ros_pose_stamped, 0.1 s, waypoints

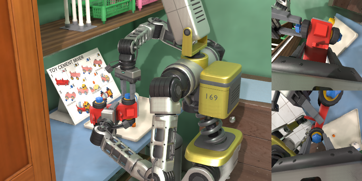R 309 44 249, 0 -1 -100, 96 -27 0, 41. L 343 86 178, 26 -97 0, 0 0 -100, 70. Base. Camera -505 1361 913, 47 -79 -38, -86 -50 -1
right_pose: {position: {x: 0.3094, y: 0.0435, z: 0.2488}, orientation: {x: 0.798, y: 0.602, z: -0.003, w: 0.003}}
right_gripper: {position: 0.0405}
left_pose: {position: {x: 0.3433, y: 0.0858, z: 0.1777}, orientation: {x: -0.092, y: 0.702, z: -0.700, w: 0.092}}
left_gripper: {position: 0.0697}
base: {forward: 0.0000, left: 0.0000, turn_left: 0.000}

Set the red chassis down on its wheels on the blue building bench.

right_pose: {position: {x: 0.3093, y: 0.0433, z: 0.2495}, orientation: {x: 0.636, y: 0.772, z: -0.001, w: -0.001}}
left_pose: {position: {x: 0.3436, y: 0.0859, z: 0.1785}, orientation: {x: -0.094, y: 0.702, z: -0.700, w: 0.092}}
left_gripper: {position: 0.0596}
base: {forward: 0.0000, left: 0.0000, turn_left: -0.001}
